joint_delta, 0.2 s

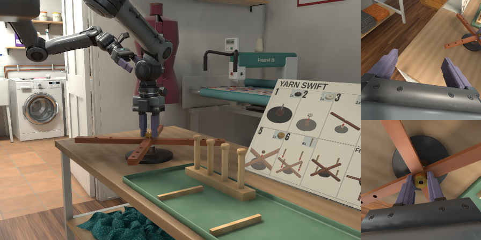R joints 35 65 -68 101 -65 -26 -101, 351 -373 84, 0 0 -100, 60 -80 0, 29. L joints 24 34 -27 103 -58 -16 -140, 538 83 287, 40 -72 -56, -90 -43 -9, 94. Torso joints 597. Base. Camera -208 -1422 331, 54 83 -17, 84 -55 0

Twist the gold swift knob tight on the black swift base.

R482497525497494496753472 L500499500499500500499500 B500500500
